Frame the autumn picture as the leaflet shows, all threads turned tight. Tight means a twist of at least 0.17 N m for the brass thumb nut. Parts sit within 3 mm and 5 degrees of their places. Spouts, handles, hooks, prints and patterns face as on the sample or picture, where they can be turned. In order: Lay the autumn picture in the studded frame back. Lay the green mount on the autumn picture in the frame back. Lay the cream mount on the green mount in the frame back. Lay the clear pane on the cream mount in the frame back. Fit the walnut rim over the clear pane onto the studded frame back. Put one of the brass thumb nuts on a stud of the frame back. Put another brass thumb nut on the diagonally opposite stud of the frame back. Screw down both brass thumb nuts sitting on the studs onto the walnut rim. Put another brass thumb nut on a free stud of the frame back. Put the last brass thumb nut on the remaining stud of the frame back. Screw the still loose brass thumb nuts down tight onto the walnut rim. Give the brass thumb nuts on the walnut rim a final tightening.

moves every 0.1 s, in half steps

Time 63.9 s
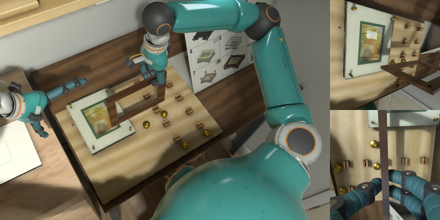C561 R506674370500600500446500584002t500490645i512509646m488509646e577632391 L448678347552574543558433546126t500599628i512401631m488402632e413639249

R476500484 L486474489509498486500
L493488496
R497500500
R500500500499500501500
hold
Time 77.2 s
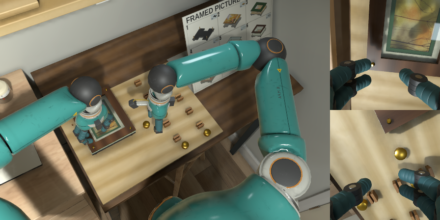C561 R512706352500600500478500598034t500474646i512525647m488526647e584644375 L468704340500600500579500561035t500527645i512475646m488475647e422632282

R538510487500420500500 L542510523500448500500
R555514479500406500500 L561514533501438501500
R569518473500400500500e564500493 L582518543503434500500
R576520472500400500500e567496488 L596520551503432500500
R574520472500400500500 L602522554501432499500
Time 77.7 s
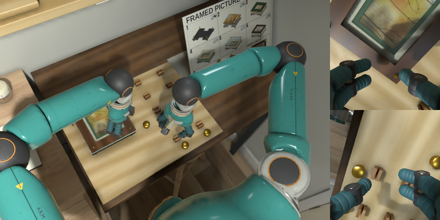C561 R529710346499600500411499545034t500474646i512525647m488526647e597645373 L489709351500600500532500595035t500527645i512475646m488475647e436633296

R565518475500400500500 L600522553501434499500
R550520482500400497500 L585522546503434500500e589508547
R534522486500400497500 L566522536503434500500
R517520492500400500500 L538524521501442499500
R506516497500402500500 L514524509501454499500
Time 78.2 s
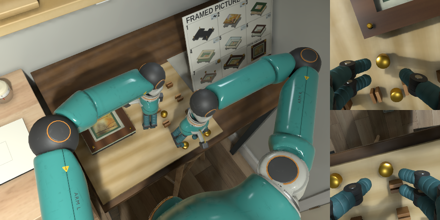C561 R539715342499600500411500455034t500474646i512525647m488526647e608647370 L507715360500600500475500597035t500527645i512475646m488475647e457637307

R500510500500412500500e500502500 L501514501501472499500
R499504501499428499500e499498501
R499500501500458500500
hold
L500500500
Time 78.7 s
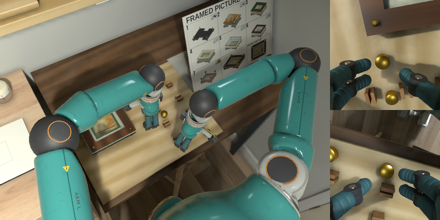C561 R539716342499600500438500422034t500474646i512525647m488526647e608647371 L507716360500600500467500594035t500527645i512475646m488475647e457637307

hold
R500502500 L500502500
R501508499 L500508500
R501518499 L500518500
R501530499 L501532499
R501538499t500505500i500496500m500495500 L501542499t500497500i500504500m500504500
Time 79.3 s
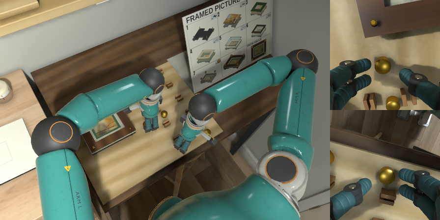C561 R539721342500600500438500422034t500474646i512525647m488526647e608650371 L507721360500600500467500594035t500527645i512475646m488475647e457640308

R500534500i500490500m500494500 L501536499t500489500i500510500m500510500
R500522500501500499500t500506500i500495500 L500524500t500494499i500505499m500505499
R500510500t500506500i500495500m500494500 L500510500t500499500i500502500m500503500
R500504500500500500500t500505500i500496500m500494500 L499504499t500498500i500502500m500501500
Rt500507497i500494498m500494498 Lt500490497i500508498m500509498
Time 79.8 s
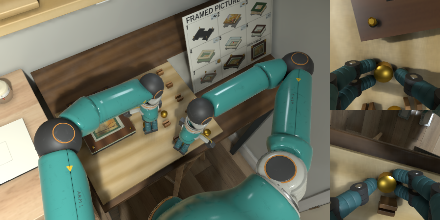C561 R539725342500600500438500422019t500482646i512517647m488519647e607653371 L507726360500600500467500594022t500520645i512481646m488481647e458643308

Rt500514494i500488496m500488496 Lt500479492i500516495m500516494
Rt500515493i500487495m500488495 L500498500t500475488i500520492m500520492
L500490500
R500498500t500514494i500487495m500489496 L500478500500496500500i500519492
R500488500i500487495 L500458500500476500500t500480490
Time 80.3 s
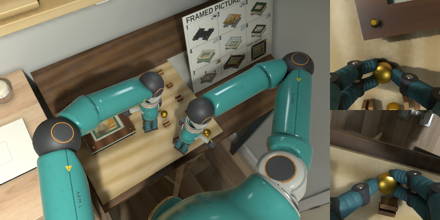C561 R539725342500600500438500422014t500485644i512515646m488516646e607653371 L507723360500600500464500593013t500515644i512484646m488485646e457642308

R499476501500494500500m500489496 L494440503501454501500t500481491i500518493m500516494
R490458501500468500500i500487495 L469436506500436500500
R475444503500436500500e479466504 L436444510500424500500t500482492
R439448510500410500500 L409464514500418500500i500517493
R409460517499394499500 L392480517500418500500
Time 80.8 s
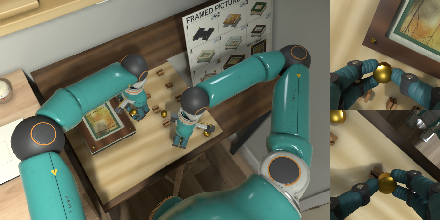C561 R530713343500600500486500401014t500485644i512515646m488516646e602647373 L492709362500600500414500551014t500515644i512484646m488485646e452632304

R394470518499388499500 L387492516500420500500t500483492i500516494m500514494
R390470519500388500500 L388490518501420499500
R391472518501388501500e400498504 L391488518503420500500t500483493m500514495
R394474518501388501500e404494497 L391488518501420501500
R409478517501388501500e419498493 L392488517500420500500
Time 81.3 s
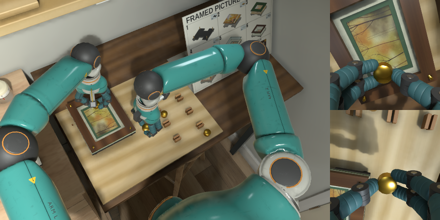C561 R501706348501600500578499438014t500485644i512515646m488516646e574648375 L461707368500600500402500479014t500516644i512484646m488486646e441631298

R426482514499390501500e438500491 L395488517500418500500
R450488510499400501500e459500493 L409490514501418501500t500484493i500514495m500512495
R470492504501418501500 L429492511501422501500
R486496503501452501500 L452494508501430501500t500485493
R496498501501484501500 L472496506501444501500t500485494i500513495m500511496
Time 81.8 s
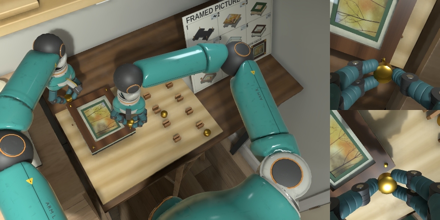C561 R491704350500600500600500502014t500485644i512515646m488516646e563648373 L441705371500600500440500420014t500516644i512484646m488486646e438633297

L489498503500466500500
hold
Lt500486494
hold
R500502500 L500502500i500512495m500510496
R501508501 L500508500500496500500
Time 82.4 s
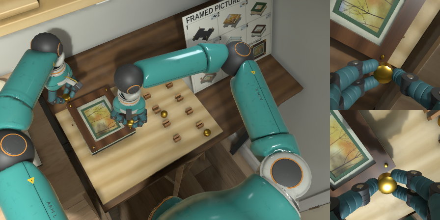C561 R491704350500600501600500502014t500485644i512515646m488516646e563648373 L441704371500600500448500414014t500516644i512484646m488486646e438633297

R501518504 L503518500500492500500
R500530508 L506530500501486501500
R499538510 L506536500501482501500
R499534507 L503532500500486500500
R499524501 L501524501
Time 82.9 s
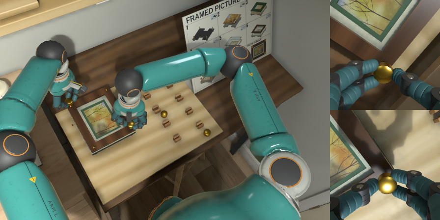C561 R491711352500600501600500502014t500485644i512515646m488516646e563653374 L442712371500600500459500409014t500516644i512484646m488486646e438636298

R500518500 L500518500500498500500
R500516500 L500514500
R500512500 L500512500
R500508500 L500510500
R501506501 L500506500
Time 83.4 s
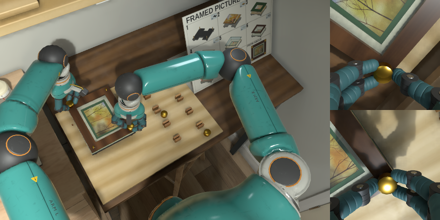C561 R491715352500600500600500503014t500484644i512515646m488516646e563655374 L442716371500600500460500409014t500516644i512484645m488485646e438639298

hold
hold
R500502503500520500500t500515494i500486495 L500502500500520500500t500485493i500512496m500511496
R500502503500544500500 L500502500500544500500
R500502503499576501500e504496501 L499502501499576499500
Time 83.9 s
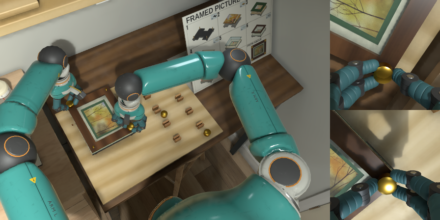C561 R491716352500600500598500480013t500484644i512515646m488515645e563655374 L441716371500600501440500420014t500516644i512485645m488486646e438639298

R500502503499602501500 L500502503497602500500
R501500504500616500500 L500502503499616501500e501506504
R501502504500618500500 L503502503499620501500
R501502504500618500500t500514494i500488495m500490497 L503502503497620500500
R503500503500618500500 L503502503497620500500t500483493m500511496
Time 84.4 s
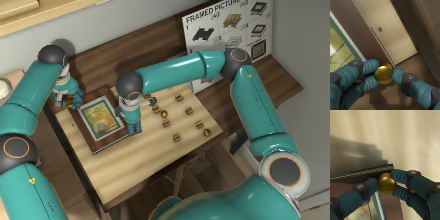C561 R492716352500600500530500405013t500485644i512515646m488516646e564655374 L441716372500600500401500515014t500517644i512485645m488486646e437642298

R503502503500620500500e503496500 L503502503500620500500
R503502503500618500500t500513495m500490497 L504502501500620500500
R504502501501618499500 L504502501499620501500
R504502501500618500500 L504502501497620500500
R503502500500620500500 L504502501497620500500
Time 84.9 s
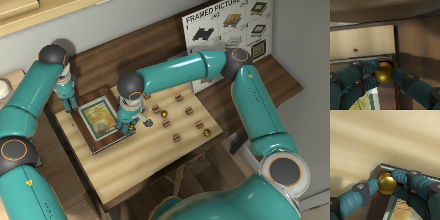C561 R492716352500600500429499430013t500485644i512515646m488516646e565655374 L442716372500600500470500595014t500517645i512485645m488487645e437644298

R503502500500618500500t500512495m500491497e500496500 L506502500500618500500
R503502500501618499500t500511495 L504502499500620500500
R501502499500620500500 L504502499499620499500t500484493i500511496m500509496
R501502499500620500500t500511496i500488496 L504502499497620500500
R501502499499618499500e497498500 L503502497499620501500
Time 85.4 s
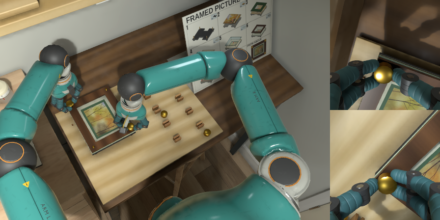C561 R492716352500600500405500532014t500484645i512515646m488515646e565656374 L442716372500600500572500569014t500516644i512485645m488486645e436646298

R500502500499618499500t500512495 L503502497500620500500
R500502500500618500500 L503502497499618499500
R500502500500618500500 L501502496497620500500
R500502500500618500500 L501502496497620500500e497500497
R500502500499618499500 L500502497497620500500
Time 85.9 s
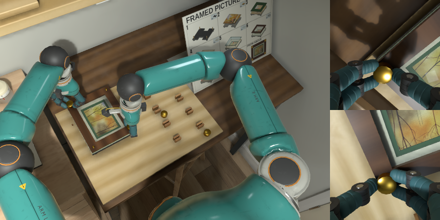C561 R492716351499600500486500599014t500484645i512515646m488515646e564656374 L442716371500600500594501466014t500516644i512484645m488486645e434648297

R500502500499618499500e496496499 L500502497499620499500t500484493i500513496m500511496
R499502501500620500500t500512495i500489496m500493498 L499502499499620499500
R499502501500614500500 L499502499497614500500
R499502501500588500500 L499502499497590500500
R499502501500558500500t500509496i500492497m500495498 L500502500499558499500t500488495i500510497m500509497
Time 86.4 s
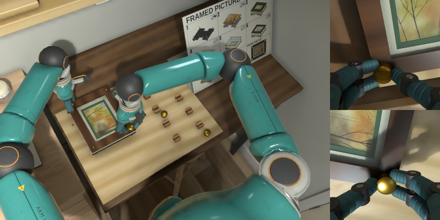C561 R491716351500600500572500569014t500484645i512514646m488515646e564656374 L442716371500600500526500403014t500515644i512484646m488485645e434649297

R500500500500528500500t500503499i500497499m500498499 L500502500500528500500t500496498i500503499m500503499
R500500500500504500500t500499500i500501500m500501500 L500500500500504500500t500501500i500499500m500499500
R500500500500484500500t500498500i500502500m500502500 L503500500500484500500t500502500i500498500m500498500
R501498499500464500500t500497500i500503500m500503500 L503500500500464500500t500503500i500497500m500497500
R503498500500430500500t500496500i500504500m500504500e504494501 L501498501500430500500t500504500i500496500m500497500
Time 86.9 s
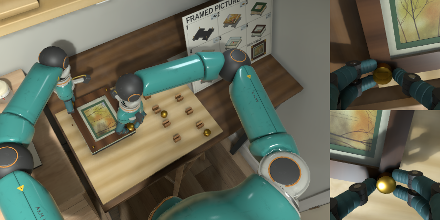C561 R492716351500600500563500578020t500480645i512518646m488518646e564656374 L442716371500600500538500407020t500519645i512481646m488481646e433649297

R503498500500398500500t500493500i500509500m500509500 L503498503500398500500t500507500i500492500m500493500
R503498500500384500500m500507500 L503498503501384501500t500507501i500494501m500493501
R503498500500382500500m500505501e504496501 L501496504501382501500
R503498503500380500500i500502501 L500498503503380500500e504488504
R501498501500380500500 L499498501501382499500m500499500
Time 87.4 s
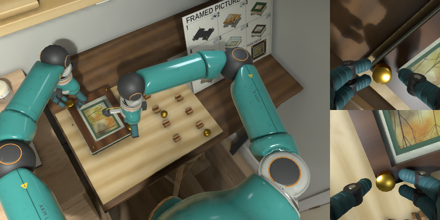C561 R492715352500600500461500592034t500474645i512526646m488525647e565655374 L443716372500600500599500490034t500526645i512475647m488475647e435648298

R501498501500380500500 L496496501501382499500
R501500501499382499500 L497500503501382501500
R500500503500380500500e496496499 L499500501501380501500
R499500501500380500500 L499500499500382500500
R499498501500382500500 L497500500501382499500
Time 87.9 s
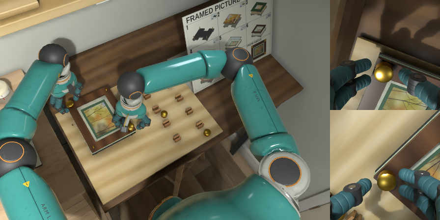C561 R492715352500600500400500506034t500474645i512525647m488525647e565655374 L442715372500600500554500584034t500526645i512475647m488474647e436646298

R499500501500382500500 L497500500501382501500
R497500503500380500500e497496500 L497500500501382501500
R499500501500380500500 L499500499501382501500e504486501
R497500500500382500500 L497500497501382499500
R497500500500380500500 L500498497501380499500
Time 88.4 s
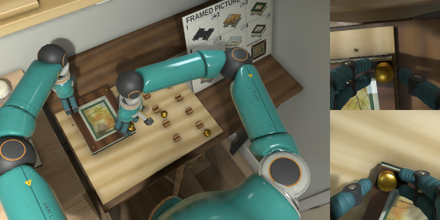C561 R492715353500600500450500413034t500474645i512525647m488525647e564655374 L441715371500600500449500586034t500526645i512475647m488474647e436643298

R499502499500382500500 L500500497500382500500
R499500499500380500500e500496500 L501500499501380501500
R499500499500380500500 L501502499501382501500
R499500499500380500500 L500502497501382501500
R500502497500380500500 L501502499501380499500
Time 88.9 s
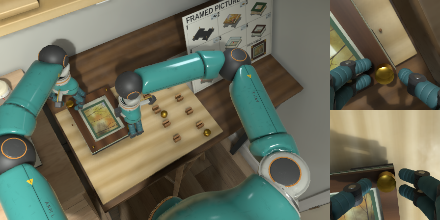C561 R492715352500600500556500417034t500474645i512525647m488525647e563655374 L442716371500600500400500493034t500526645i512475647m488474647e437641298

R500502497500382500500e500496500 L501500499501382499500
R500502497500382500500 L501500499503382500500
R500500497500384500500t500503501i500495500m500496500 L501502499501384501500t500496500i500504500m500504500
R501502499500402500500t500510501i500494500m500490500 L503502500500402500500t500495500i500510500m500511500
R500502500499428501500i500494500m500495500 L501500501500428500500t500495500i500505500m500507500e510488501
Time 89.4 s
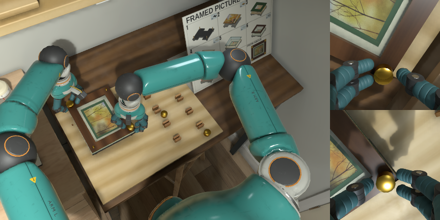C561 R492715352500600500600500502024t500479646i512521647m488520647e563655374 L442716371500600500452500412025t500522645i512480647m488480647e438639298

R500500500499464501500t500506500i500494500m500495500 L500500500500464500500t500495500i500506500m500506500
R500500500500492500500t500502499i500499499m500499499 L500500500500492500500t500495500i500504500m500504500
Rt500506498i500497499m500496499 Lt500499500i500501500m500502500
Rt500510496i500494498m500493498 Lt500495498i500504498m500506498
Rt500514494i500491497m500491497 Lt500490495i500508496m500510496
Rt500515494i500491497m500490497 Lt500489496i500509497
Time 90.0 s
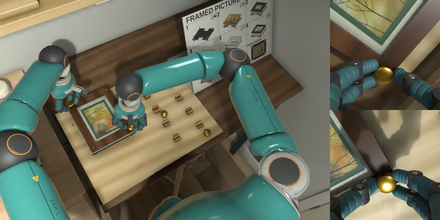C561 R491715352500600500599500511016t500483645i512516646m488516646e563656374 L442716371500600500460500408017t500518645i512484646m488483647e439638298

R503498500500504500500 L501498499500504500500t500489496m500511496
R503498500500520500500e503492500 L500498500500520500500t500491497i500507498m500510497
R501498501500542500500t500513495m500492497 L500498500500542500500t500492497i500505498m500509497
R500498500500576500500t500512495 L499498501500576500500m500508497
R500498500500604500500i500493498 L497500500500604500500
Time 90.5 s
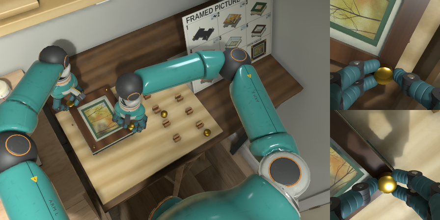C561 R492715352500600500598500479014t500484645i512516646m488515646e564655374 L442716371500600500433500426015t500517645i512486646m488484647e438639298

R501498501500616500500t500511496m500493498 L499500501499616499500i500504499
R501498501500618500500e500494500 L499498501497618500500
R501498501500620500500 L500500500499620501500i500505498
R501498501500620500500 L500500500500620500500t500491497i500506498m500509497
R501498501500618500500t500510496i500494498 L501498501499618499500
